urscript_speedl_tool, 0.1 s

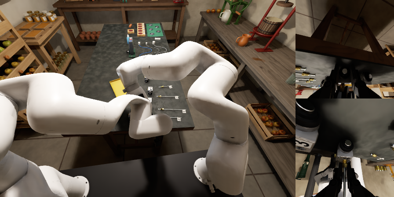R -14 594 376, 41 73 -54, 80 0 60, 10. L -1 631 335, -20 87 46, -92 -1 -39, 26. Camera 661, 0 77 63, 100 0 0

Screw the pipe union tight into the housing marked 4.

speedl(in_tool([-0.002, 0.009, 0.003, 1.24, -0.01, 1.30]), a=5) # right
rq_move(254) # right
speedl(in_tool([0.000, 0.000, 0.000, 0.00, 0.00, 0.00]), a=5) # left
rq_move(255) # left
